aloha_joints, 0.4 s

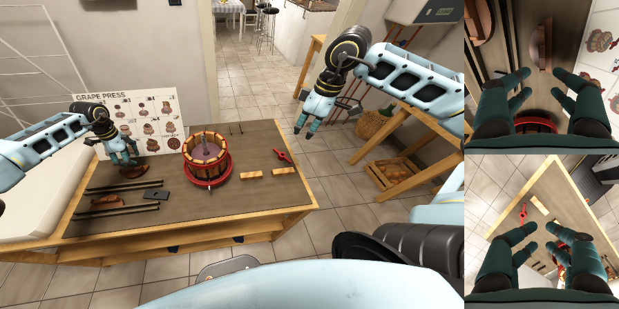R joints 108 76 -92 114 -81 100 89, 416 -326 1130, 2 0 -100, -65 76 -1, 12, tips 19 -14 131, 19 14 131, -19 14 131, -19 -15 131. L joints 85 38 -96 62 -88 79 19, 592 287 960, 1 -1 -100, 100 -8 1, 32, tips 19 24 131, 19 -24 131, -19 -24 131, -19 24 131. Torso joints 769. Base. Camera 127 -19 1462, 60 -15 -79, -25 -97 0
[1.486, 0.667, -1.684, 1.075, -1.542, 1.380, 0.328, 0.29, 0.019, 0.024, 0.131, 0.019, -0.024, 0.131, -0.019, -0.024, 0.131, -0.019, 0.024, 0.131, 1.879, 1.320, -1.612, 1.995, -1.407, 1.751, 1.554, 0.10, 0.019, -0.014, 0.131, 0.019, 0.014, 0.131, -0.019, 0.014, 0.131, -0.019, -0.015, 0.131, 0.769, 0.000, 0.000, 0.000]

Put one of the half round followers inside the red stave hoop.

[1.415, 0.660, -1.692, 0.957, -1.548, 1.317, 0.284, 0.29, 0.019, 0.024, 0.131, 0.019, -0.024, 0.131, -0.019, -0.024, 0.131, -0.019, 0.024, 0.131, 1.907, 1.437, -1.570, 1.939, -1.402, 1.864, 1.515, 0.10, 0.019, -0.014, 0.132, 0.019, 0.014, 0.131, -0.019, 0.014, 0.131, -0.019, -0.014, 0.131, 0.769, 0.000, 0.000, 0.000]
